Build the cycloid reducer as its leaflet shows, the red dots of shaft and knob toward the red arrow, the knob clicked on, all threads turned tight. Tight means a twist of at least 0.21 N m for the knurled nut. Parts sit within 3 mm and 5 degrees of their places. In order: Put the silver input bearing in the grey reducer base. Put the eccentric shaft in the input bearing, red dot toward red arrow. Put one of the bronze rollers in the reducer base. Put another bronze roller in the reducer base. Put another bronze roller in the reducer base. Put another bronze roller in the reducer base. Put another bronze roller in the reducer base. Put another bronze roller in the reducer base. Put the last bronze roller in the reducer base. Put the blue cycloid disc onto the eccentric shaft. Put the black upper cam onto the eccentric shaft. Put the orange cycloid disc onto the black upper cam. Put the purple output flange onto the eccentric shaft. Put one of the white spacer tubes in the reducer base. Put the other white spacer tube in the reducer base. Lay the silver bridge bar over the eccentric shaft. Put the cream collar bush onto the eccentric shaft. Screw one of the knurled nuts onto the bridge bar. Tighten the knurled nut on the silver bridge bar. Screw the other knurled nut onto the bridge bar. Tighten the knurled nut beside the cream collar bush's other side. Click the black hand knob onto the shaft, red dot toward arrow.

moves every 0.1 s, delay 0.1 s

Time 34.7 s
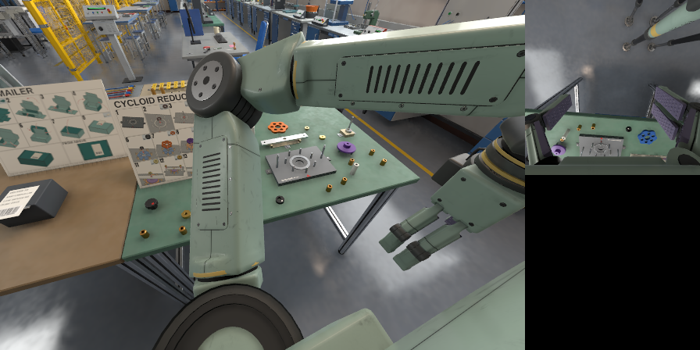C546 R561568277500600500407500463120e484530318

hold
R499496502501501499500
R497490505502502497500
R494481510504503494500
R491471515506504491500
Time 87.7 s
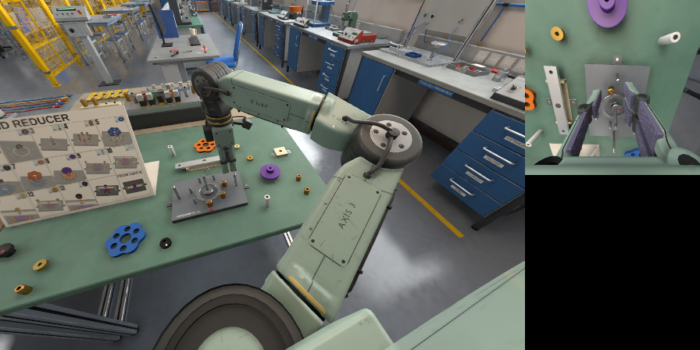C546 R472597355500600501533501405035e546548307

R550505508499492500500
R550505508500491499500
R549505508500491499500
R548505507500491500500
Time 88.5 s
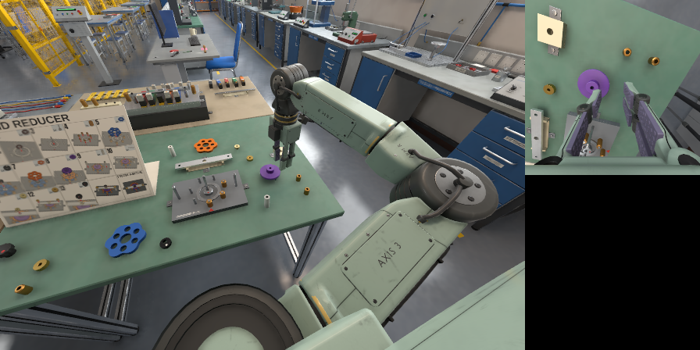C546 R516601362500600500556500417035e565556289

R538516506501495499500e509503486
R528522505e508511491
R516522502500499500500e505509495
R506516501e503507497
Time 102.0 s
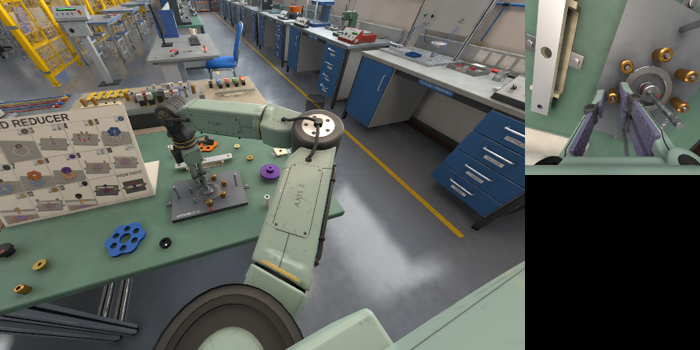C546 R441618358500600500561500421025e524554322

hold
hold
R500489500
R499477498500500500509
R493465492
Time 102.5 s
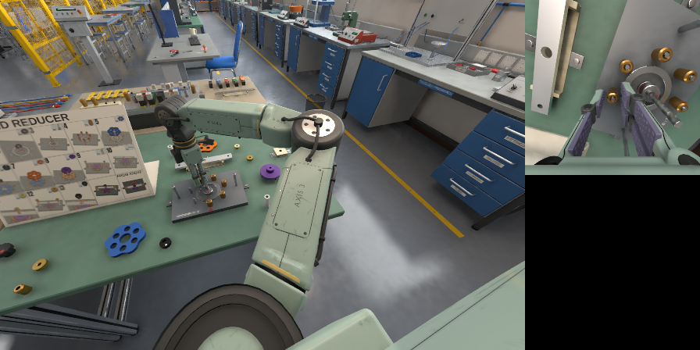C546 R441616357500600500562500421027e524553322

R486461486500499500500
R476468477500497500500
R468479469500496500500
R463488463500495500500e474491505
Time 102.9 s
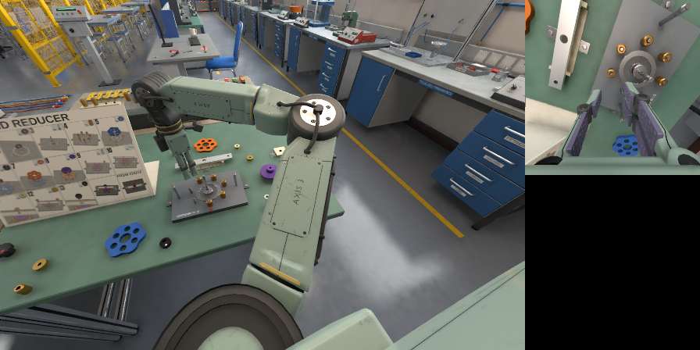C546 R435601351500600500563500422036e520545321

R462495462500494500500e471496507
R461501462500493500500e469498507
R462504463500492500500e467501507
R463505463499492500500e465513510
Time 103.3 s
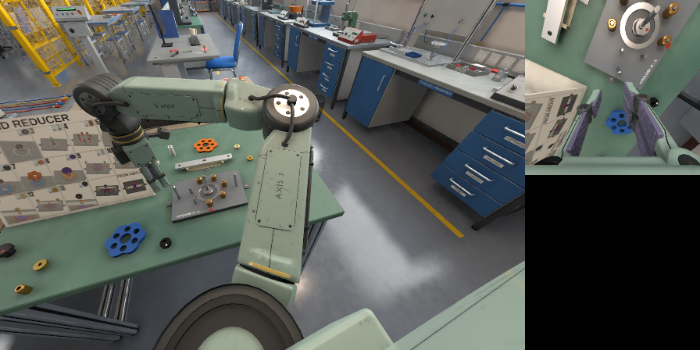C546 R418598335500600501570500428036e508542323

R463505462499491500500e463515509
R462505462500491500500e460507504
R463504464500491501500e460501500
R462504462500490501500e459501498
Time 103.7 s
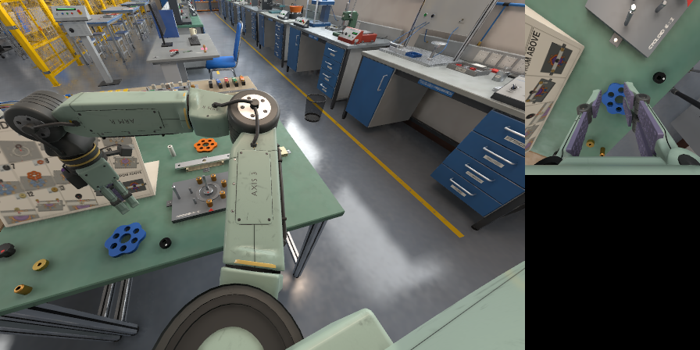C546 R402600318501600500579499438036e491546326

R462505463500491501500e457501495
R462505463500492500500e457502493
R462504463500492500500
R462504463500492501500
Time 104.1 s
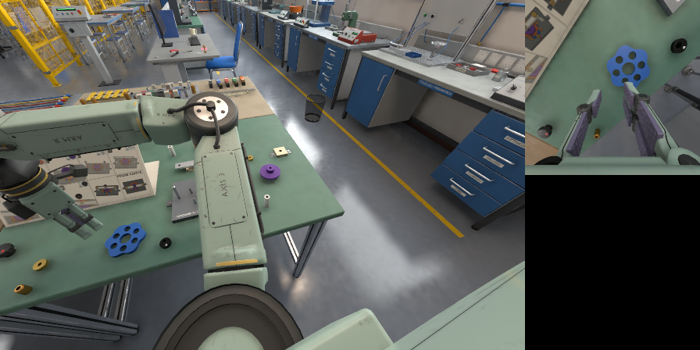C546 R384602302501600500586500450036e471546324

R462505462500493501500
R463505463500495501500
R463505463500496501500
R468509468500497501500
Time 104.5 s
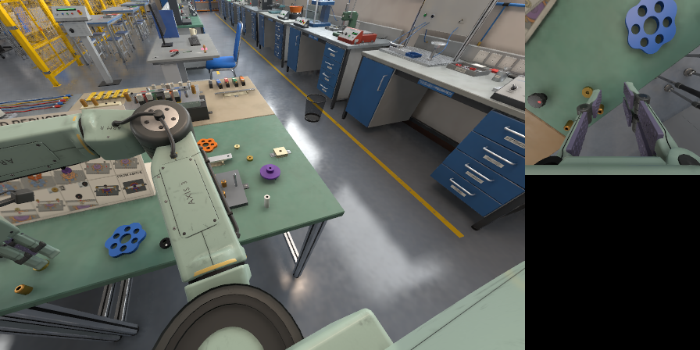C546 R367605285501600501591500459036e451547317

R473514472499498500500
R482516483
R492515493500500501500
R498509499
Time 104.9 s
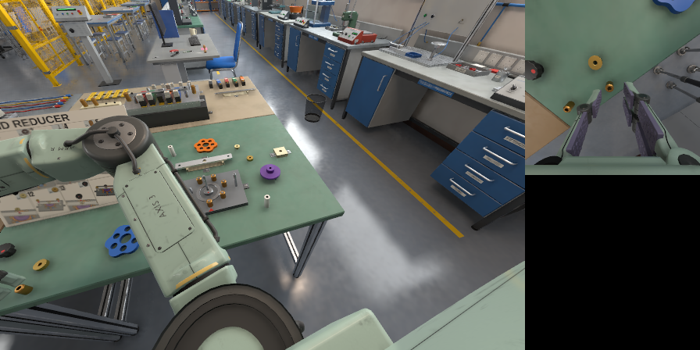C546 R356610274501600500593499462036e438551310

hold
R500500500
hold
R500501500
R500506501
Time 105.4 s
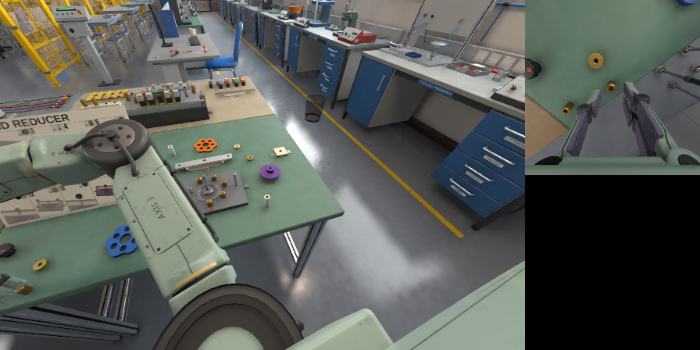C546 R355612273500600500592500462036e437552310

R499513502
R499517502
R499517501500500500473
R500514500
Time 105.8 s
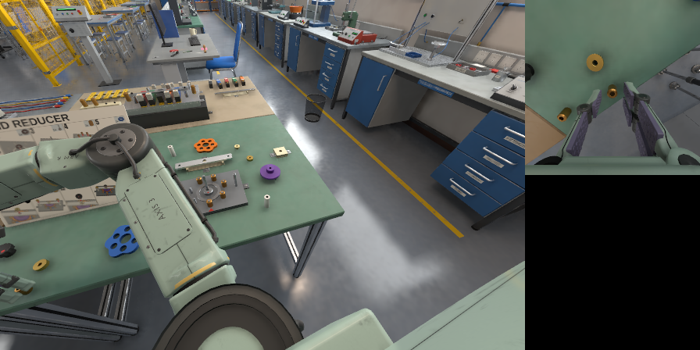C546 R355618274500600500592500462036e437554311

R500512499
R500507500
hold
hold
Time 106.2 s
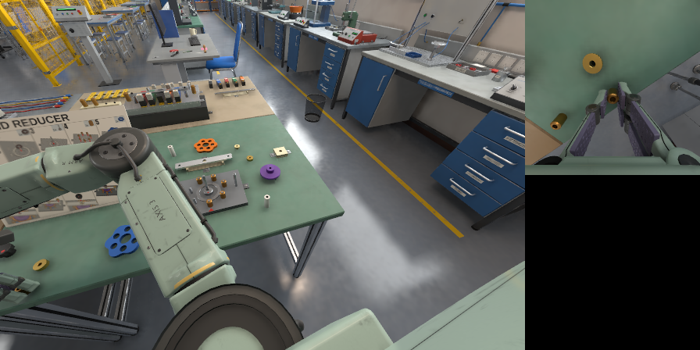C546 R355622274500600500592500462017e437556311

hold
hold
R504490503
R510481507e511493506
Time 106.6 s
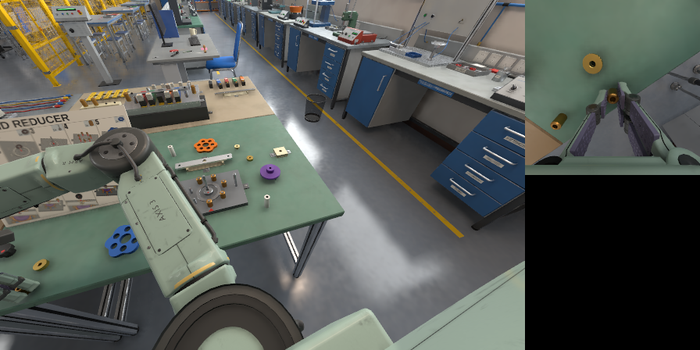C546 R355622274500600500592500462016e437556311

R523480516e524491514
R535486524e537492521
R542490529
R544492532
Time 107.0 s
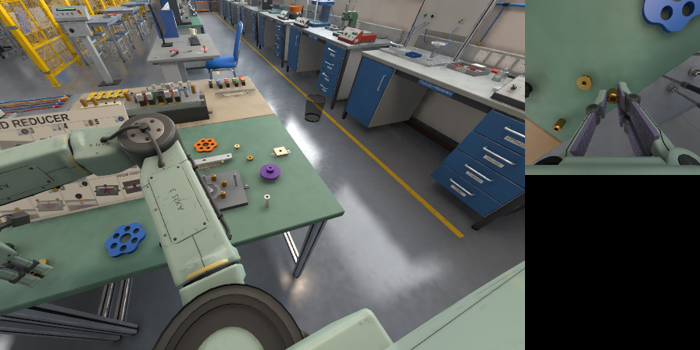C546 R366614282499600500592501462016e447552317

R545494532
R545495531
R544494530
R545494532e550501510
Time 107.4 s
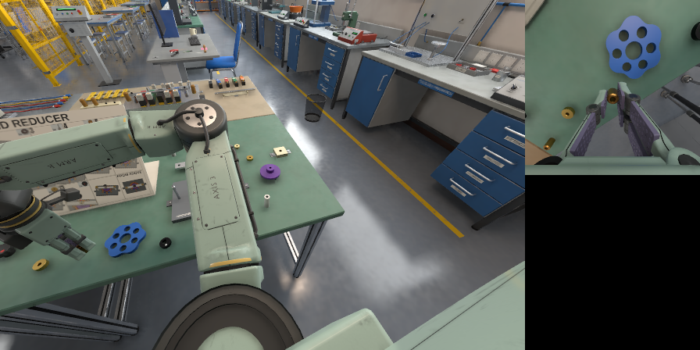C546 R386611295499600500592501462016e469550325

R544494532
R543494531
R544494531
R544495530
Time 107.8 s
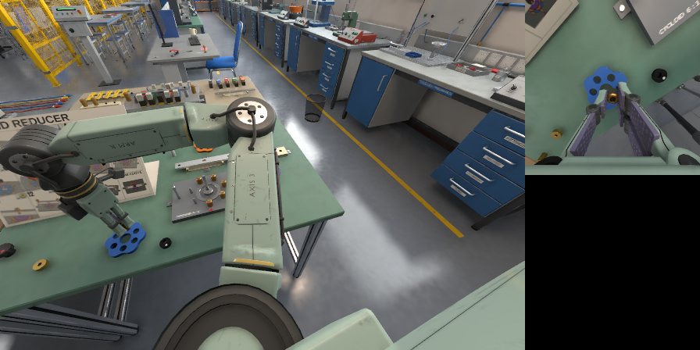C546 R406608309500600500592500462016e492550328

R544494531
R543494530e545506493
R543494530
R542496530
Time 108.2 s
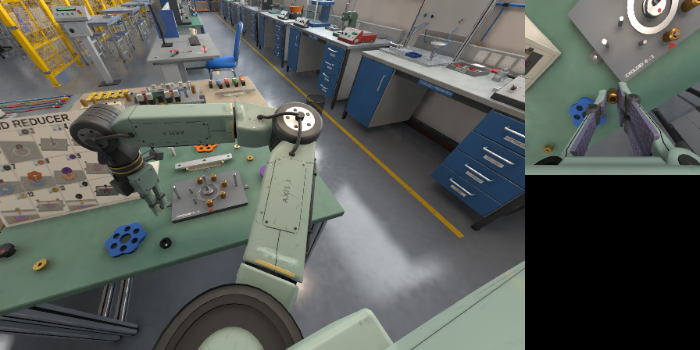C546 R425606322500600500592500462016e513552325

R540500528
R534505524
R521510515
R509513507
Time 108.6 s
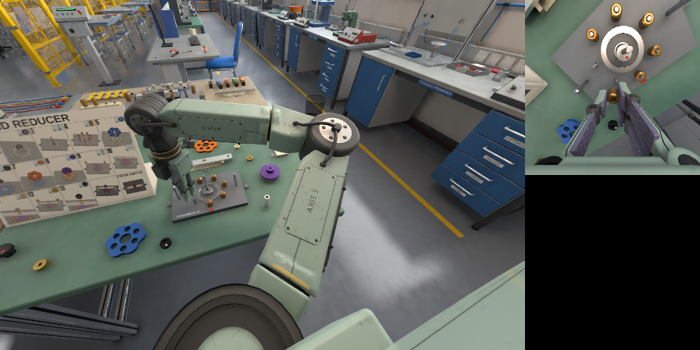C546 R441607334500600500592500462016e529554320

R502509502
hold
hold
hold
R500502500
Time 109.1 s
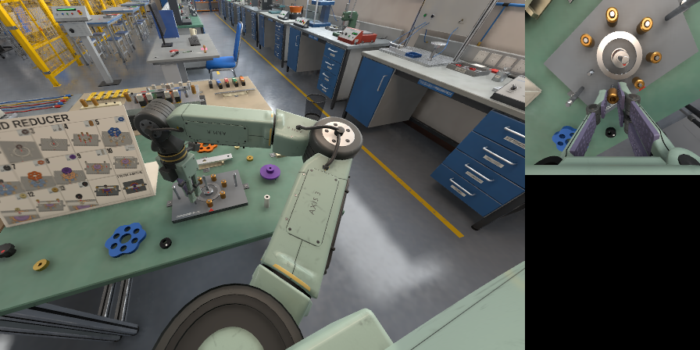C546 R443610335500600500592500462016e531556319

R500505500
R500506500
R500505500
hold
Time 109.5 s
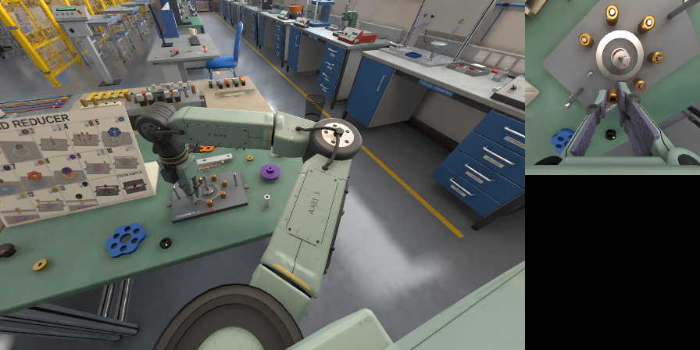C546 R443612335500600500592500462016e531557319

hold
hold
R500507500
R500513500
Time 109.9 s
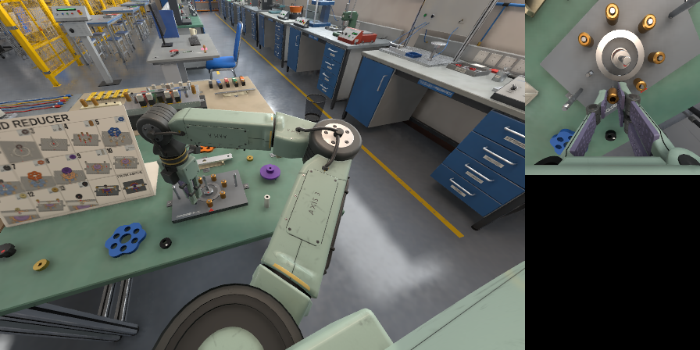C546 R443613335500600500592500462016e532557319

R500514500
R500511500500499500511e502508501
R500506500e501507501
hold
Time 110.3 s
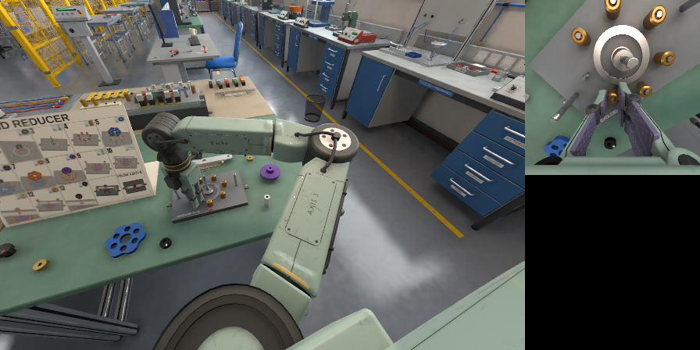C546 R443618335500600500593500463019e532560320

hold
hold
hold
R500489500
R500476500500500500509
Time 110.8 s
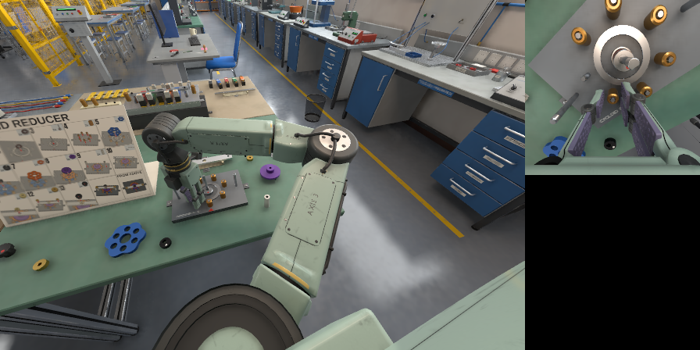C546 R443618335500600500593500463027e532561320

R497462498
R491456495
R477464487
R463478479
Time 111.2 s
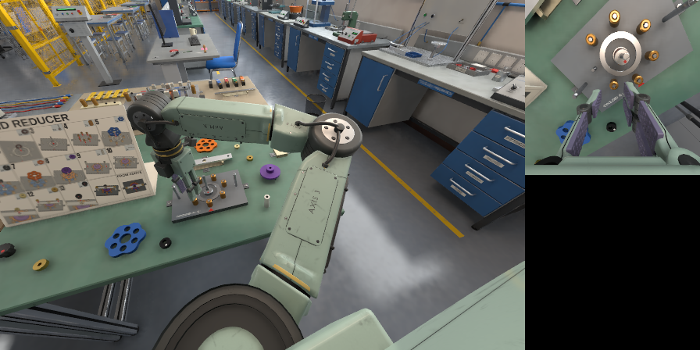C546 R441603334500600500593500463036e530553319

R455491475e458489512
R452499473e454493512
R451503473e453495510
R453504474e453496507
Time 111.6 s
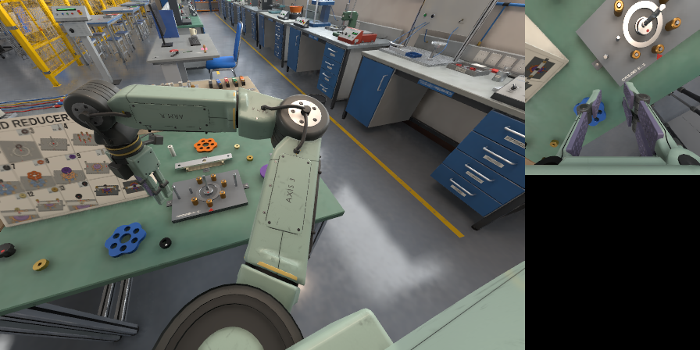C546 R422598323501600500593499463036e512547324

R453505473e453496504
R452504473e451497501
R454504474e452500499
R453504473
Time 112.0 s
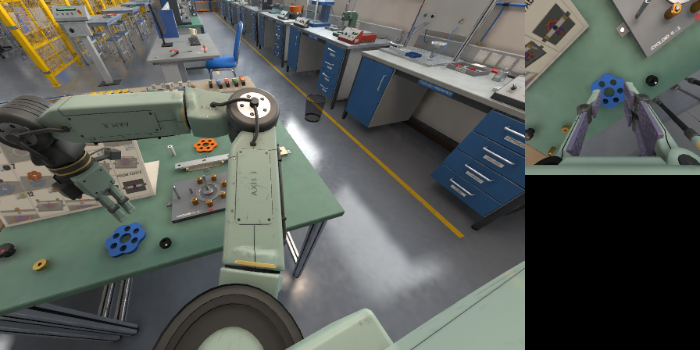C546 R401599312501600500593499463036e490545326

R452505473
R453504474
R454504474
R453504474
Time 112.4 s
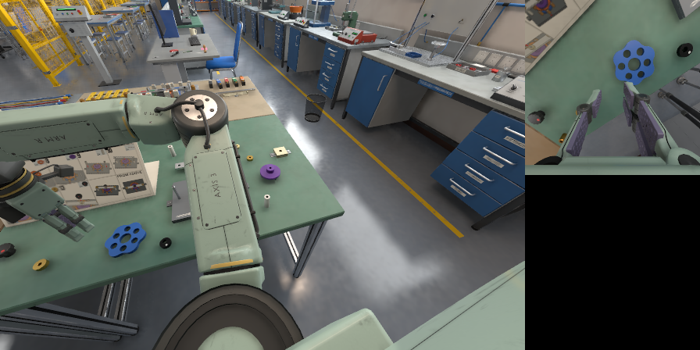C546 R380601300501600500593499463036e467545323

R452505474
R453505474
R452505473
R453504474
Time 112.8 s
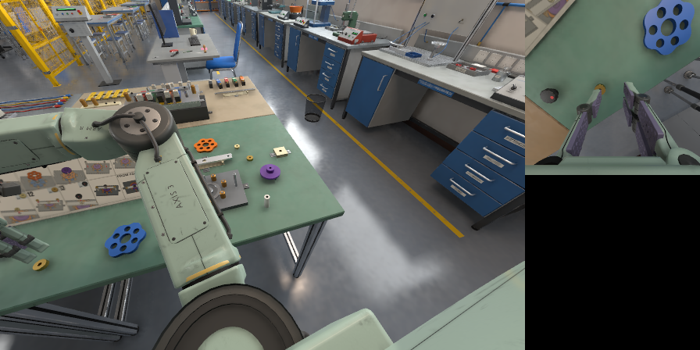C546 R359603288501600500593499463036e445547314

R453504474
R453505474
R457510476
R465514481
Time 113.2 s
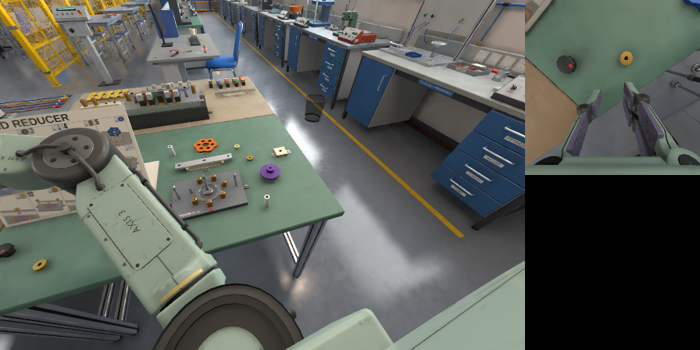C546 R338605277501600499593499463036e425551298

R477516489
R489516496
R497510500
R499503501
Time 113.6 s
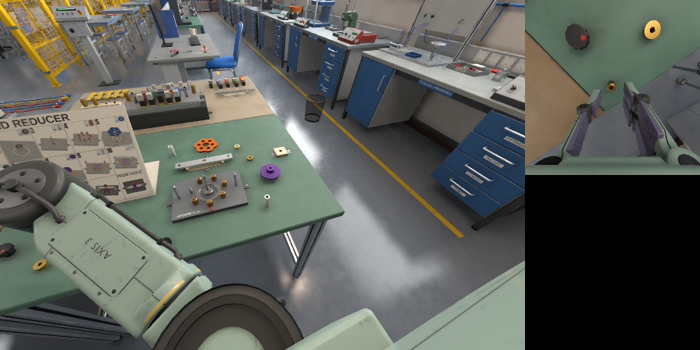C546 R328611271501600500593499463036e416556288

hold
hold
R500506501
R500513501
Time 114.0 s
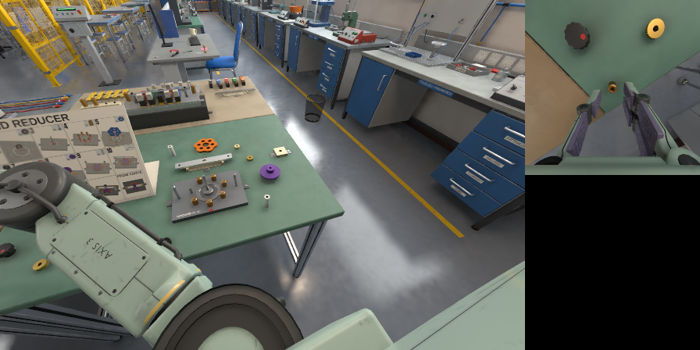C546 R327612271500600500593500463036e416556288

R500518501
R500517500500501500473
R500515500
R500511500
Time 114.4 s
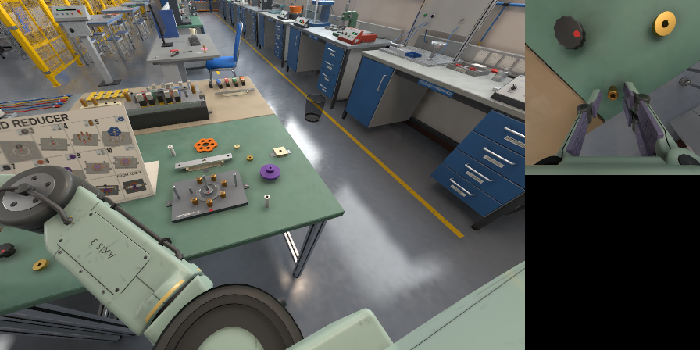C546 R327620271500600500592500462035e416559289

R500506500
hold
hold
hold
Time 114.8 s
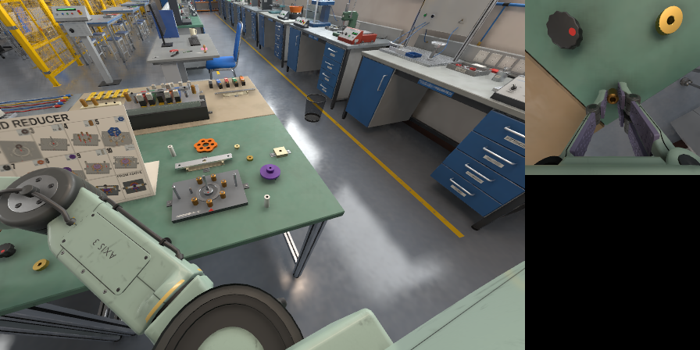C546 R327622271500600500592500462016e416561289

hold
R503489502
R507479505
R519473513
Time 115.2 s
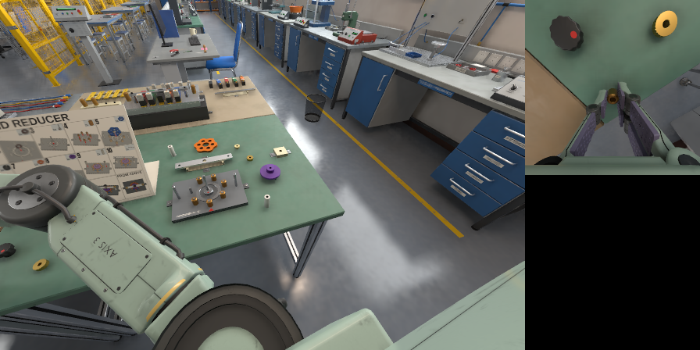C546 R328619272500600500592500462016e416560290

R531474521500501500500
R540480529500502500500e537486538
R544487531500502499500
R544491530499503499500
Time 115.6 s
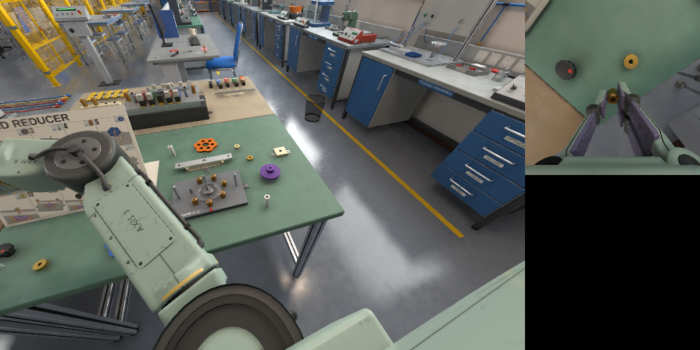C546 R342609282499600501592501460016e428552302

R544492530499504499500
R545491532500505499500
R546491532500505499500
R545492531499505499500
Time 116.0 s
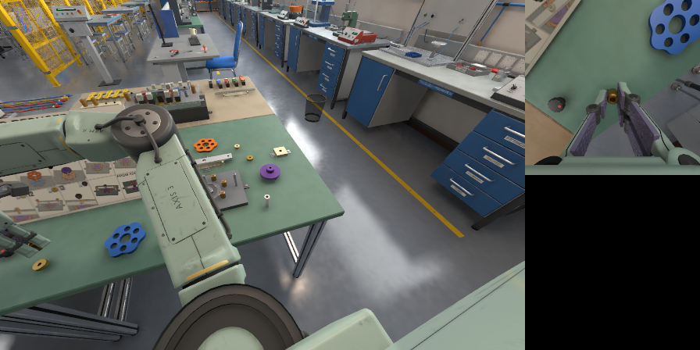C546 R362605295499600501589501455016e448548315

R545492531500505499500
R544492531500505499500
R545491532500506499500e547498512
R544491531499505499500
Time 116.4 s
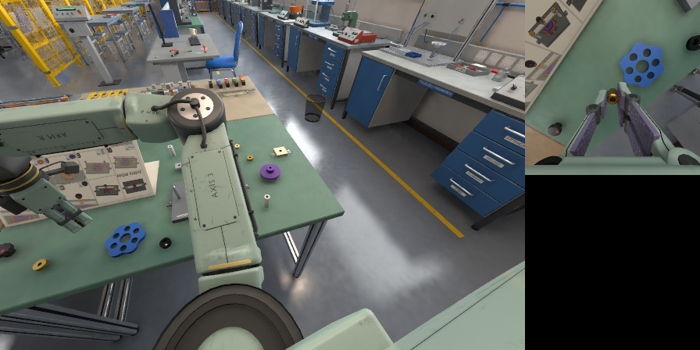C546 R382602309499600501585501448016e469544323

R544493530499505499500
R545492531500506499500
R544491531500505499500
R545491532500505499500
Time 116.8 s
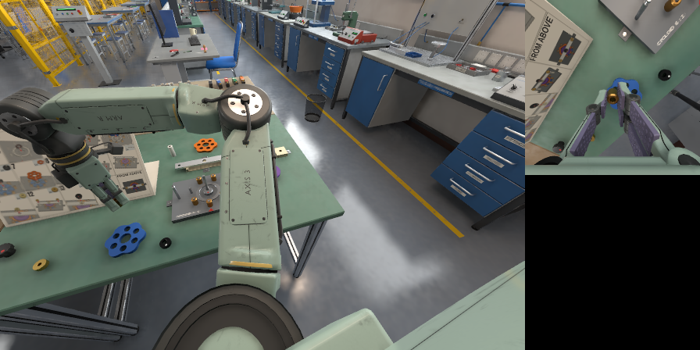C546 R402598322499600500581501441016e489543325

R544492530500505500500
R544492531500504500500
R543494530500503499500e536504494
R543501530500503499500e535508494
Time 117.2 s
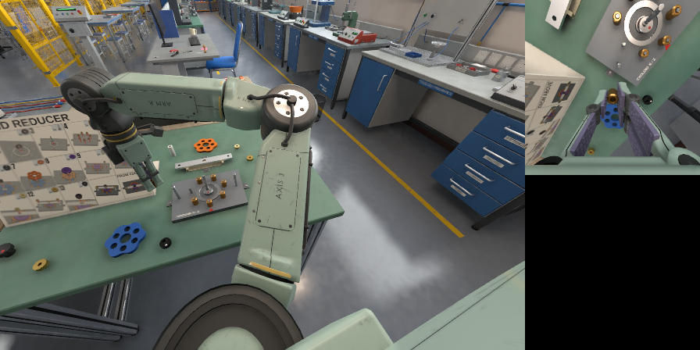C546 R421595335499600500577501436016e509543323

R541511528500503499500e532510494
R528525519
R513534510
R504530504
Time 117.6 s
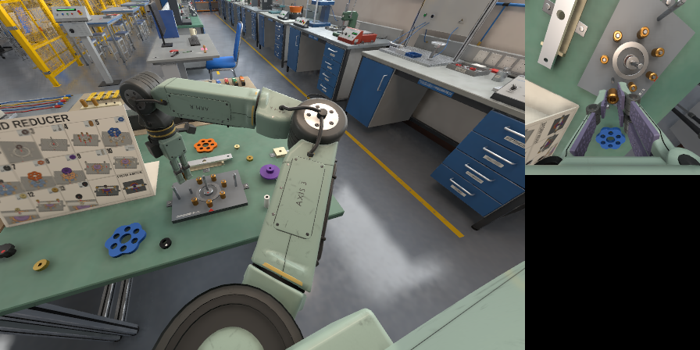C546 R436602345500600499574500433016e522548321

R501521501
R500510500
hold
R500500500
